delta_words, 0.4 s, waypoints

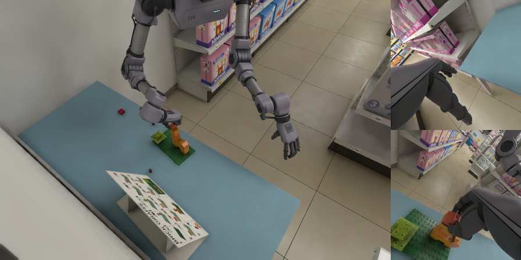R -149 941 770, 4 100 1, 70 -3 71, 25, tips 15 26 124, 22 67 125, 5 67 125, -12 43 55, -28 40 51. L 360 958 636, 0 100 0, -39 0 92, 96, tips 15 12 123, 26 -105 124, 5 -106 125, -16 -106 122, -40 -102 103. Base. Camera 1121, -3 79 61, 100 4 0

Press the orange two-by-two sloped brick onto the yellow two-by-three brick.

R right 0 tipaway 0 close 15t504535485i499481494m500482492r500500500l500499501 L right 0 B500500500
